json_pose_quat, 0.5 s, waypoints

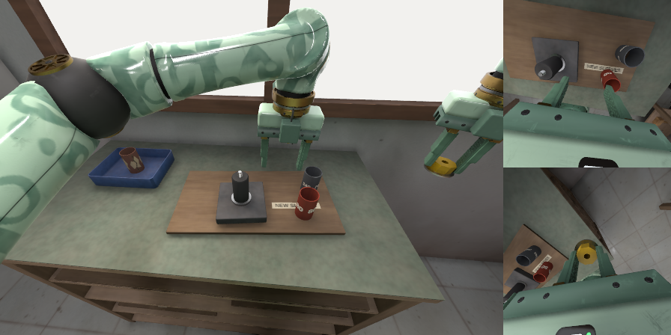R 536 -334 192, 0 0 -100, -43 -90 0, 33. L 543 -26 161, 0 2 -100, 0 -100 -2, 66. Base. Head 6 41. Camera 228 8 414, 75 8 -66, 10 -99 0
{"right": {"position": [0.536, -0.334, 0.192], "rotation": [0.002, -0.975, 0.221, -0.002], "gripper": 0.033}, "left": {"position": [0.543, -0.026, 0.161], "rotation": [0.010, -1.000, 0.000, 0.002], "gripper": 0.066}, "base": [0.000, 0.000, 0.000], "head": [0.102, 0.714]}

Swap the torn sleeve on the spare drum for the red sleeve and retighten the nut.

{"right": {"gripper": 0.000}, "left": {"position": [0.527, -0.094, 0.139], "rotation": [0.004, -1.000, 0.000, 0.001]}}
